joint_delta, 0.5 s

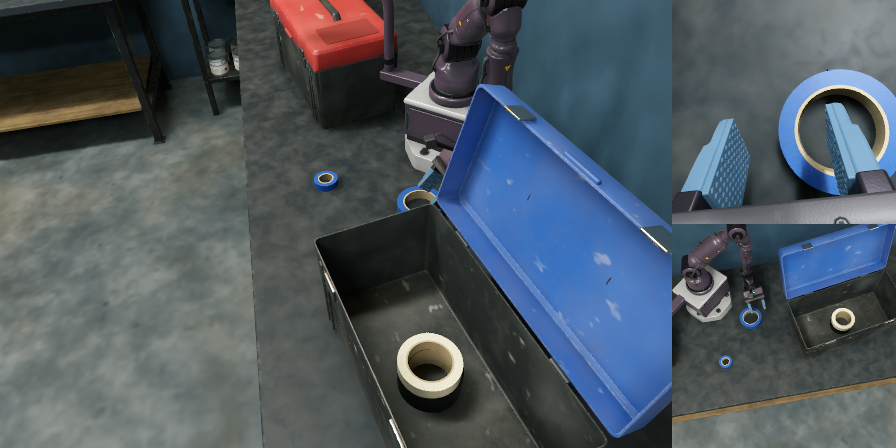R joints -41 44 4 142 -105 49 7, 262 84 83, 57 -41 -71, -58 -81 0, 56. Camera 1076 476 889, -54 -46 -70, -58 81 -8

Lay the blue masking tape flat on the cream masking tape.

R516627485445406524588500
